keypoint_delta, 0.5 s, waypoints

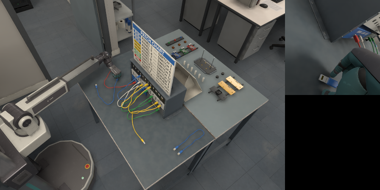R -227 1382 1209, -8 98 -18, 91 0 -42, 10, tips 15 28 122, 15 72 123, 6 34 78, -8 29 71, -18 31 63. Base. Camera 1400, 0 80 59, 100 0 0

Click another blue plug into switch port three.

R500493500504499498495499502t500499500i500495500m500501507r500502507l499502508 B500500500
